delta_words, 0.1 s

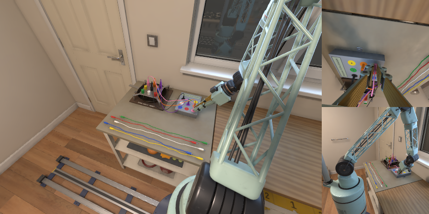R 260 686 677, -54 82 18, -35 -2 -94, 10. Base. Camera 1560, 0 71 71, 100 0 0

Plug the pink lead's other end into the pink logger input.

R up 1 tipleft 1 open 10 B500500500
